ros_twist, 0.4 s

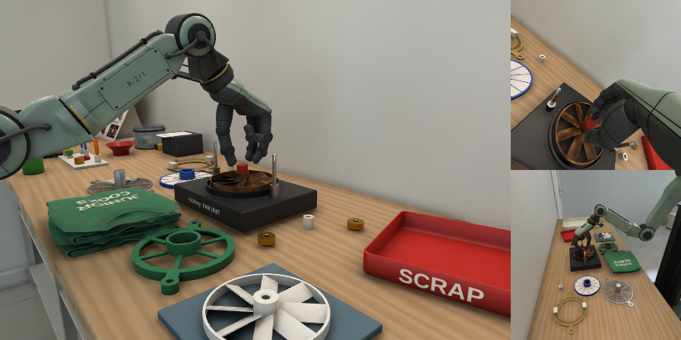R 648 -173 112, 0 0 -100, 98 -18 0, 36, tips 19 29 148, 31 83 150, 8 84 150, -13 48 80. Base. Camera 81 -676 269, 75 62 -24, 63 -77 -2

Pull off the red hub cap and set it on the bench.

twist: {linear: {x: 0.001, y: 0.000, z: -0.042}, angular: {x: 0.00, y: 0.00, z: 0.00}}
gripper: {position: 0.036}
thumb: {thumb_x: 0.000, thumb_y: 0.000, thumb_z: 0.000}
index: {index_x: 0.000, index_y: 0.000, index_z: 0.000}
middle: {middle_x: 0.000, middle_y: 0.000, middle_z: 0.000}
ring: {ring_x: 0.000, ring_y: 0.000, ring_z: 0.000}
cmd_vel: {linear: {x: 0.000, y: 0.000}, angular: {z: 0.000}}
